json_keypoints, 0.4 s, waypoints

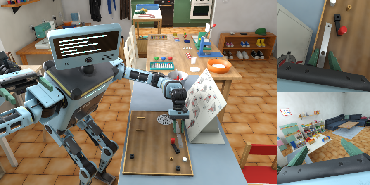R 340 -418 492, 98 -13 -17, -12 -99 9, 110. L 630 165 29, 22 -38 -90, -86 -52 1, 32. Base. Camera 941 -700 823, -48 71 -51, 84 54 -3
{"right": {"points": [222.9, -402.3, 512.5, 347.7, -353.4, 486.7, 332.7, -482.0, 498.3]}, "left": {"points": [603.5, 210.2, 136.6, 608.0, 151.3, 29.0, 652.5, 178.1, 28.7]}, "base": [0.0, 0.0, 0.000]}

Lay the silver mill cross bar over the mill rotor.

{"right": {"points": [223.0, -402.4, 512.5, 347.8, -353.6, 486.6, 332.8, -482.2, 498.2]}, "left": {"points": [606.0, 207.0, 128.5, 610.8, 148.1, 20.9, 655.2, 175.1, 20.7]}, "base": [-0.2, 0.0, 0.000]}
